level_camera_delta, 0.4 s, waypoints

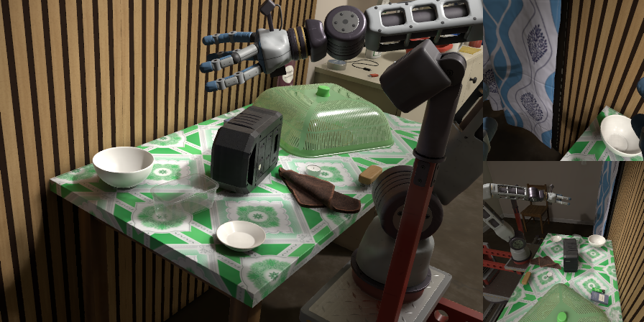R -36 275 987, -96 29 -1, -4 -9 100, 126, tips 18 -71 147, 18 71 147, -18 71 147, -18 -71 147. Base. Camera 1413, 3 43 90, 100 -8 0

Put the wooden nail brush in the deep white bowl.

R560530540530498491471t500514500i500484500m500484500r500516500 B500500500
